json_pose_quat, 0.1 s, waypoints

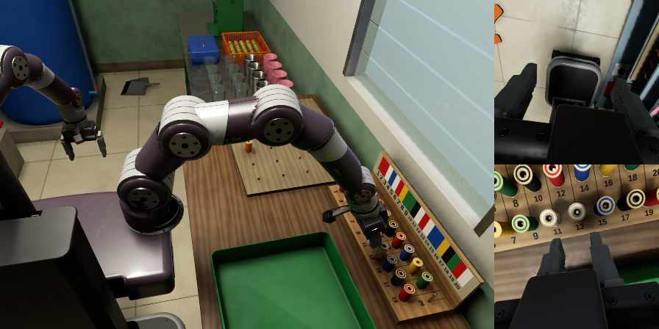R -21 -729 122, -6 -41 -91, -100 2 5, 34. L 514 51 55, 0 0 -100, 0 -100 0, 94. Base. Camera -461 -263 862, 71 -18 -68, -21 -98 5
{"right": {"position": [-0.021, -0.729, 0.122], "rotation": [0.170, 0.686, -0.695, 0.129], "gripper": 0.034}, "left": {"position": [0.514, 0.051, 0.055], "rotation": [0.001, -1.000, 0.000, 0.000], "gripper": 0.094}, "base": [0.000, 0.000, 0.000]}

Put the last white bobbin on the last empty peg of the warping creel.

{"right": {"position": [0.031, -0.712, 0.121], "rotation": [0.164, 0.715, -0.666, 0.135]}, "left": {"rotation": [0.000, -1.000, 0.000, 0.000]}}
